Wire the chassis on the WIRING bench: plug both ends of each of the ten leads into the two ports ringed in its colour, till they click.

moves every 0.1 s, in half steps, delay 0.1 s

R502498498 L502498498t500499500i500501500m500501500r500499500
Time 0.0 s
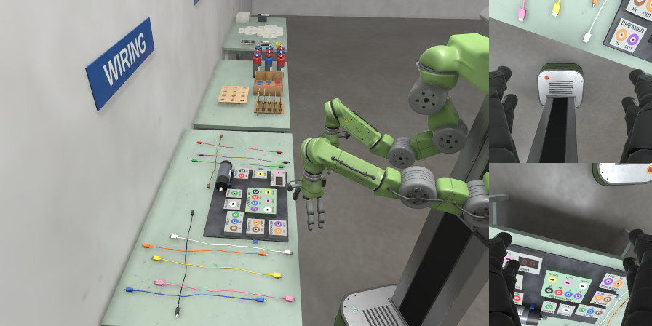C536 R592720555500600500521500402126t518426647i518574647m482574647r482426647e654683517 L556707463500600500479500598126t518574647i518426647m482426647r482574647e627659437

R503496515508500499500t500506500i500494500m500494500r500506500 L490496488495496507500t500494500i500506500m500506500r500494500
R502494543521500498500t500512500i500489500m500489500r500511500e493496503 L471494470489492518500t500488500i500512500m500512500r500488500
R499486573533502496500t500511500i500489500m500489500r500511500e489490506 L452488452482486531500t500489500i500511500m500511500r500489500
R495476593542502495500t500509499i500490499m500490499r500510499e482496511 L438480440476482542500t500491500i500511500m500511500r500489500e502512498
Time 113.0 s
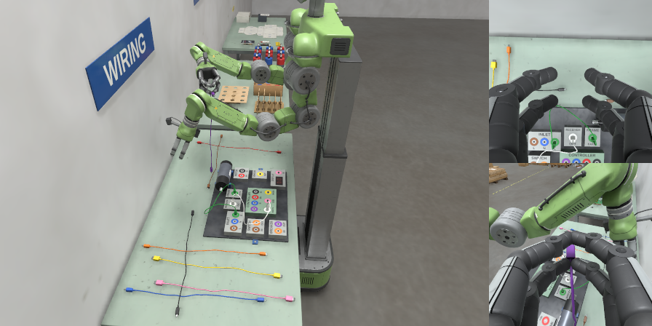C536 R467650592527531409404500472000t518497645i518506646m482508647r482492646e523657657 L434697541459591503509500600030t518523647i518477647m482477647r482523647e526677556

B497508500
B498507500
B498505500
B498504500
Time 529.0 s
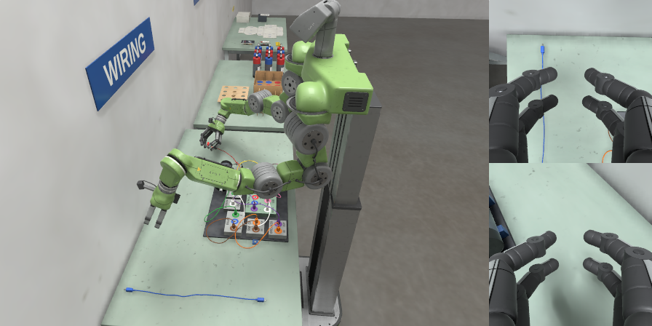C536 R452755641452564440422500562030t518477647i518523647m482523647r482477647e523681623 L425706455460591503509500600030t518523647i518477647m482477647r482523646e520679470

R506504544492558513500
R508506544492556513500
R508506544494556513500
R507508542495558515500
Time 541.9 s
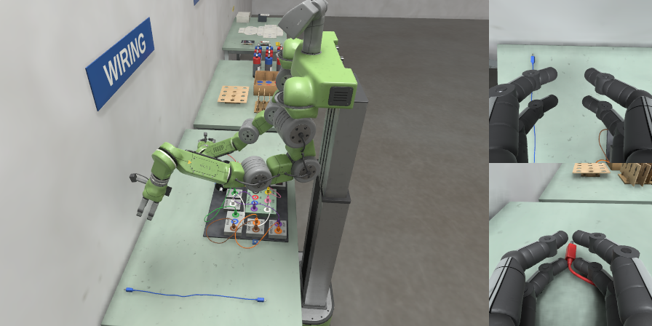C536 R449771673500531595600500500004t518490647i518510647m482511647r482488647e510707597 L417707465460591504509500600030t518523647i518477647m482477647r482523646e512679480

Rt500505500i500495500m500495500r500501500
Rt500505500i500494500m500500499
Rt500506500i500493499m500500499
Rt500508496i500488494m500488495r500513495
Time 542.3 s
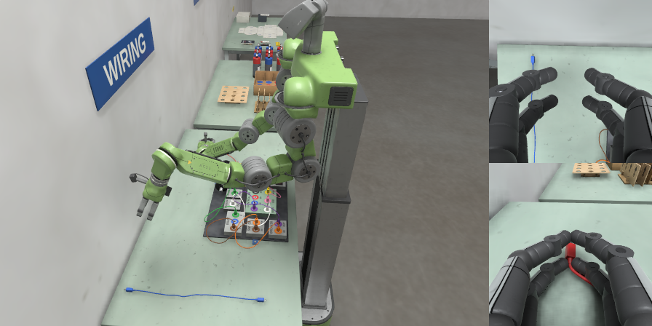C536 R449771673500531595600500500000t518495648i518507648m482509647r482489648e510707597 L417707465460591504509500600030t518523647i518477647m482477647r482523646e512679480

Rt500521487i500469480m500468482r500532482
Rt500534474i500453460m500453463r500548463
Rt500540466i500448446m500447448r500554448
Rt500539467i500448447r500553449
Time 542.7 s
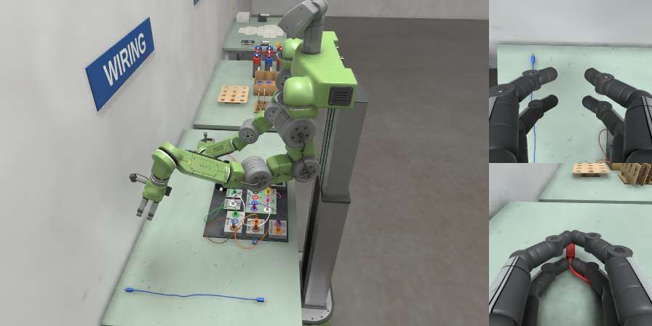C536 R449771673500531595600500500000t518497646i518506647m482507647r482491647e510707597 L417707465460591504509500600030t518523647i518477647m482477647r482523646e512679480

Rt500538468
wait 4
R502496498 L502494500
R502482498e494482501 L502482500e498484500
R502466500e492462501 L502466500e498466500
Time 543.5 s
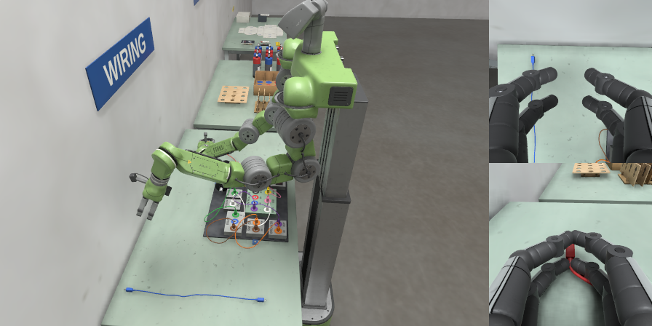C536 R449771673500531595600499500000t518498646i518506647m482507647r482491647e510707597 L417706465460591504509500600030t518523647i518477647m482477647r482523646e512679480

R502452500e496454501 L504454501e498456500
R504452501e498456500 L504452499e498454500
R502458500e492454501 L504458499e498458500
R502472498e489466502 L502472500e498470500
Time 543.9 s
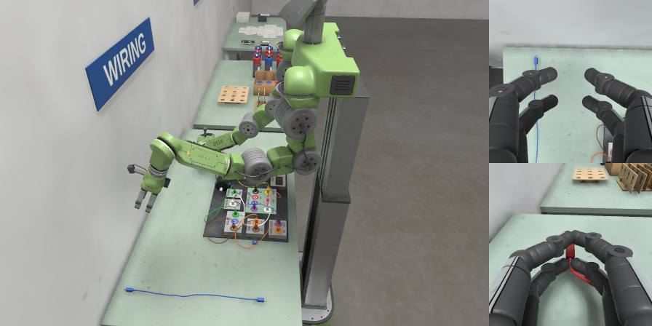C536 R449761673500531595600500500000t518498646i518506647m482507647r482491647e510698597 L417696465459591504509500600030t518523647i518477647m482477647r482523646e512670480

R502488498
hold
hold
hold
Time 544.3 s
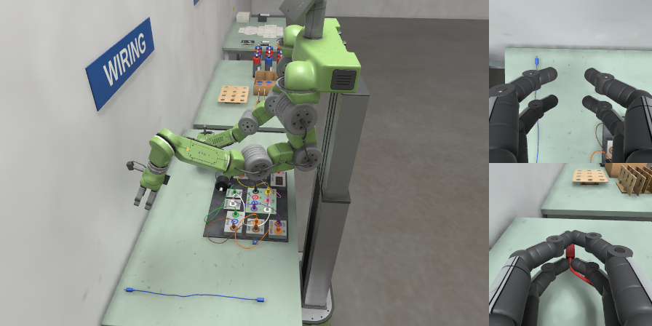C536 R449759673500531595600499500000t518498646i518506647m482507647r482491647e509694597 L417695465460591504509500600030t518523647i518477647m482477647r482523646e512667480

hold
hold
hold
hold
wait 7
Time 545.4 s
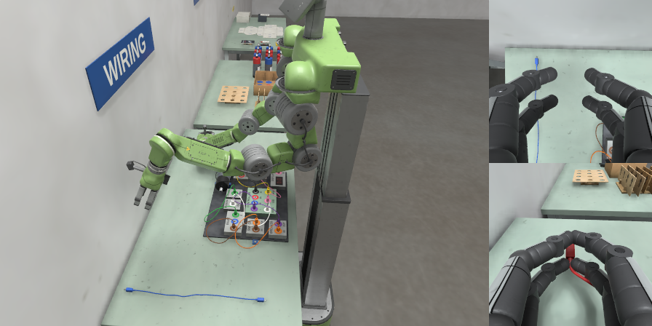C536 R449759673500531595600500500000t518498646i518506647m482507647r482491647e510694597 L417694465460591504509500600030t518523647i518477647m482477647r482523646e512667480

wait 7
R521490496500498500500
R545482490498498502500
R575472477
R596462465500504500500
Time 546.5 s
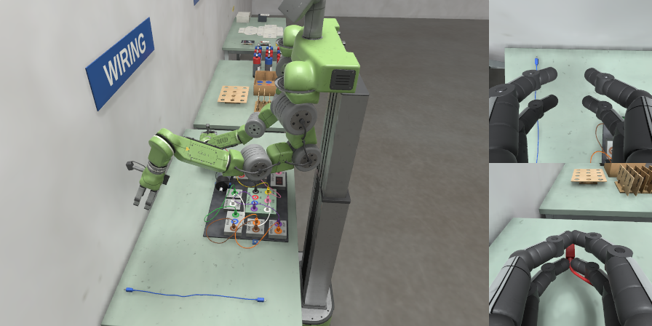C536 R454757671499533594600500501000t518498646i518506647m482507647r482491647e517697595 L417695465460591504509500600030t518523647i518477647m482477647r482523646e512667480

R605460448502514500500
R601462435504524501500
R593468426502530498500
R586472418500532498500
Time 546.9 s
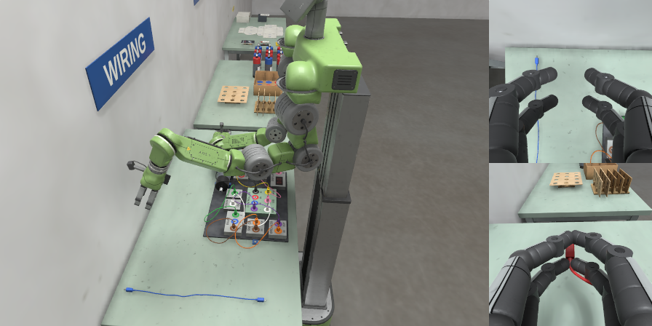C536 R476749659509532594599501490000t518498646i518506647m482507647r482491647e539700588 L417694465459591504509500600030t518523647i518477647m482477647r482523646e512667480

R581472411496528501500
R583472405487522502500
R581474403477516506500
R575478404466512508500
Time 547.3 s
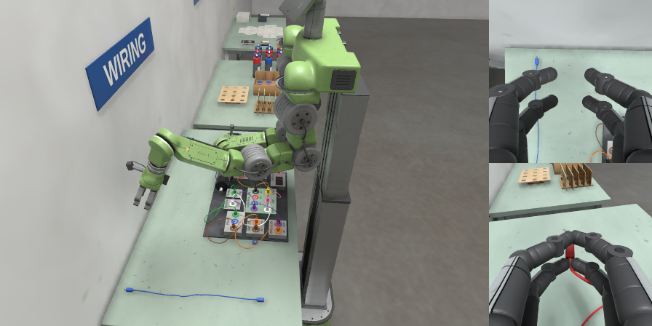C536 R494743640524539589596501474000t518498646i518506647m482507647r482491647e551698586 L417695465460591504509500600030t518523647i518477647m482477647r482523646e511667480

R566480408457510512500
R556484415451512513500
R550488418450518517500
R545490421450524517500
